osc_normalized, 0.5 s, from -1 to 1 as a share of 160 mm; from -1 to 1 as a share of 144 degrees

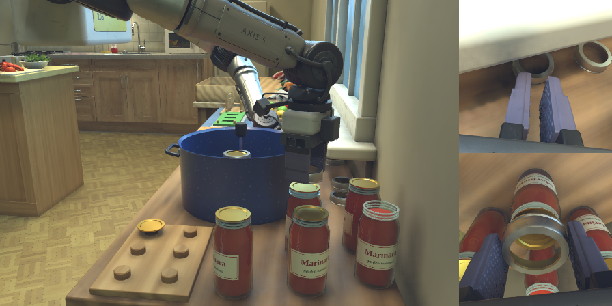R 576 -394 157, -1 0 -100, 45 89 0, 57. L 626 -6 61, 81 -45 -37, -49 -87 0, 13. Base. Camera 535 -1065 378, -13 95 -28, 99 13 0

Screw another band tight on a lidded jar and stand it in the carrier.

[0.000, 0.005, -0.130, 0.000, -0.003, 0.000, 0.00, 0.279, -0.161, -0.109, 0.000, 0.000, 0.000, 0.73, 0.000, 0.000, 0.000]
